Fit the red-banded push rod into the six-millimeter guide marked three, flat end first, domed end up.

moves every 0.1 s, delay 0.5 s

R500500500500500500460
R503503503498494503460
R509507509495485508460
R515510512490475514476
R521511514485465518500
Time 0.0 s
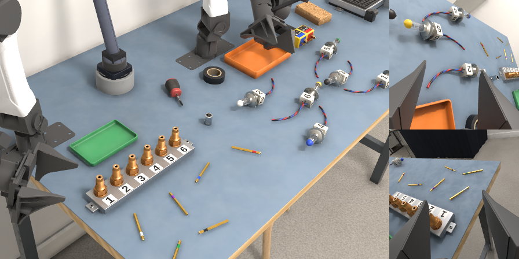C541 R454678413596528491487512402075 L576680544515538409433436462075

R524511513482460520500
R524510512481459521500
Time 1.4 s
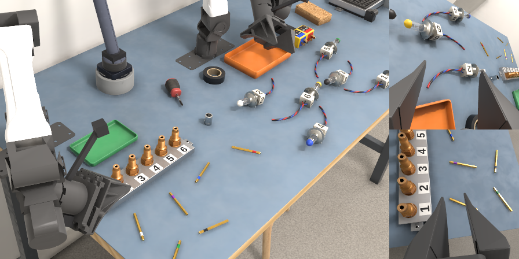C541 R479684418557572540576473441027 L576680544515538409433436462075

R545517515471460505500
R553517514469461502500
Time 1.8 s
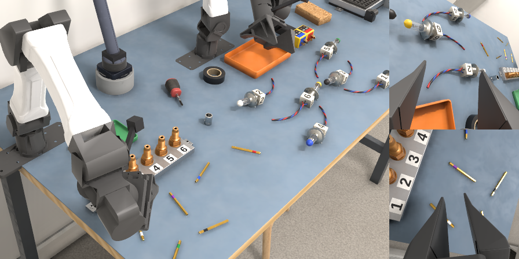C541 R492688420536585539593468483027 L576680544515538409433436462075

R560508532467461495500
R560504536467461495500
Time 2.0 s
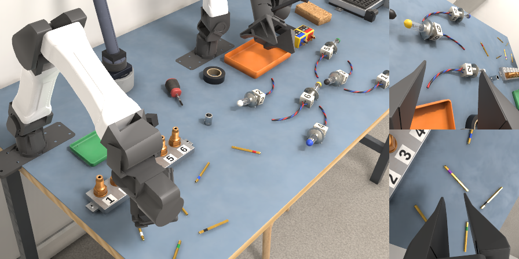C541 R499690423528590534595468505027 L576680544515538409433436462075

R556502540468460496500
R550501543469460499500
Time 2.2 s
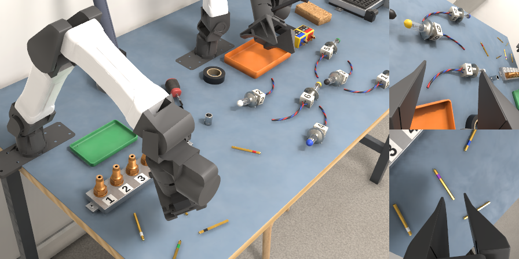C541 R507691427522594527592471527027 L576680544515538409433436462075

R545504545471462500500
R543508547473464500500
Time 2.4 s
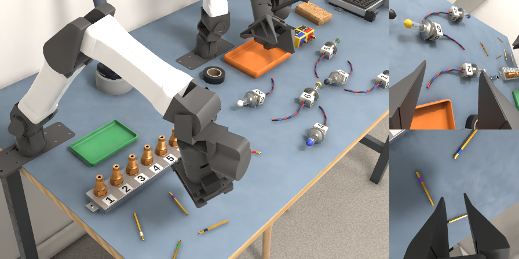C541 R516692433520596518584474548027 L576680544515538409433436462075

R536517544478471499500
R530526537483478498500
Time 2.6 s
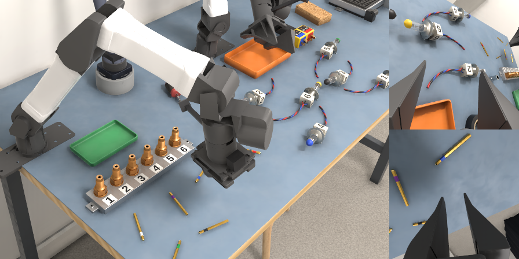C541 R526691442521598506569481570027 L576680544515538409433436462075

R519530528489485499500
R516528520493490498500
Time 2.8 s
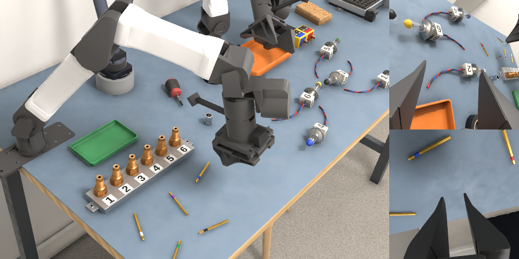C541 R533690448524597499557487581027 L576680544515538409433436462075

R514522511
R510517504
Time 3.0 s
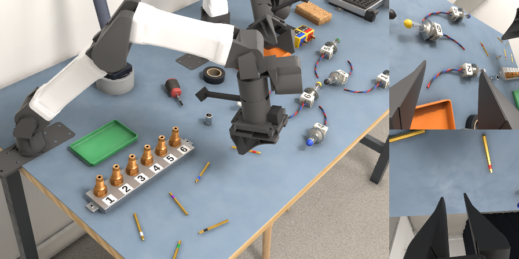C541 R541690457528596492542495591027 L576680544515538409433436462075

hold
hold
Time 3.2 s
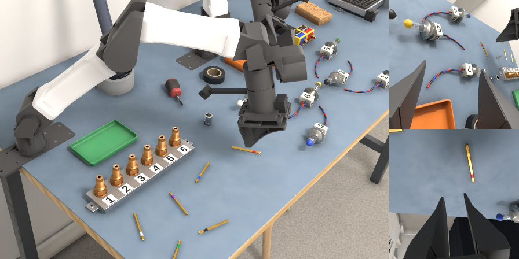C541 R544693464528595489531501595027 L576680544515538409433436462075

R502516499
R503518502498501501500
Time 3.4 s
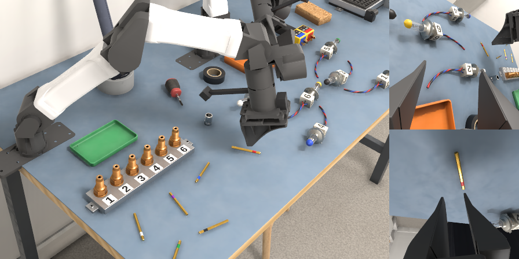C541 R546695468530595489527503596027 L576680544515538409433436462075

R504520505499503500500
R504521507
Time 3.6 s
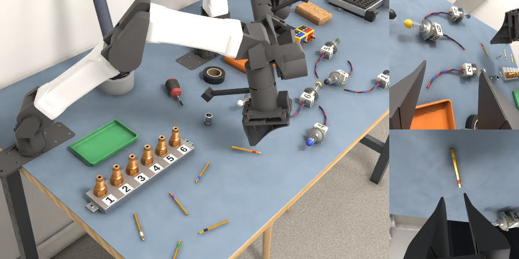C541 R547695469532594489526503596027 L576680544515538409433436462075

R503522508
hold
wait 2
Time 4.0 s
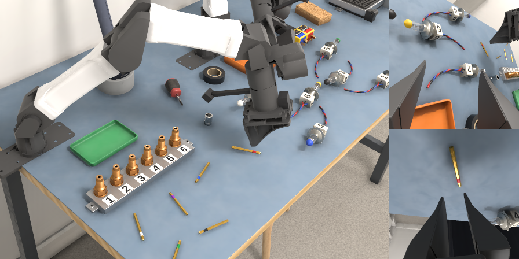C541 R548696469533594488526503596027 L576680544515538409433436462075

hold
R501524501
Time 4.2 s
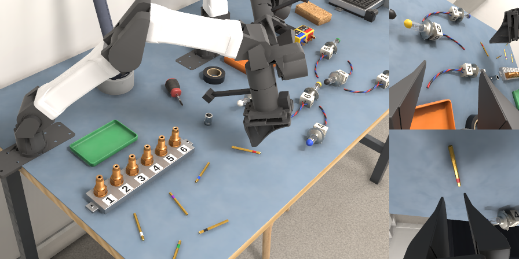C541 R548696469533594488527502596027 L576680544515538409433436462075

R502530501498501502500
R501537500497499502500
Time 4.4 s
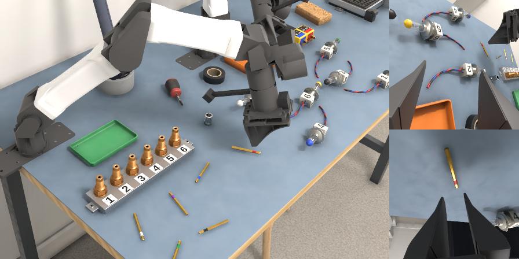C541 R548697470534594488527502596027 L576680544515538409433436462075

R501541500497498503500
R500540500
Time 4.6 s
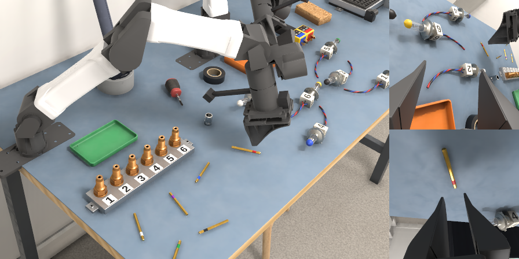C541 R549697471534593489528502596027 L576680544515538409433436462075

R500536500497498503500
R500530500
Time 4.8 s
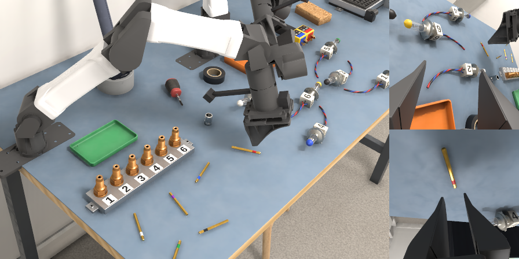C541 R549697471534593489528502596027 L576680544515538409433436462075

R500525500497498502500
R499524500
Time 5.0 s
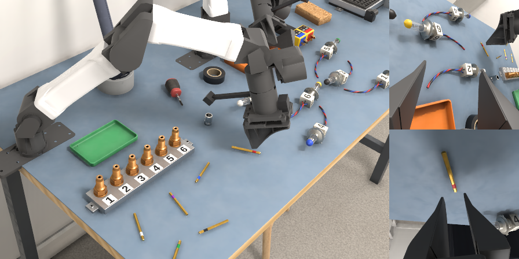C541 R548701471533594488528502596027 L576680544515538409433436462075

hold
hold
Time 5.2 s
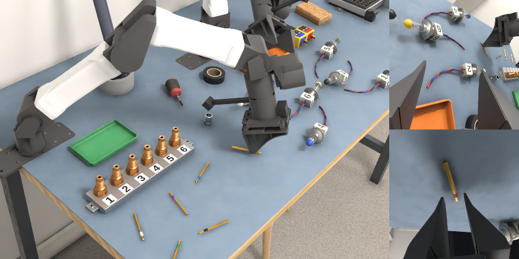C541 R548704471532594488527503596027 L576680544515538409433436462075

R499524500497498502473
hold
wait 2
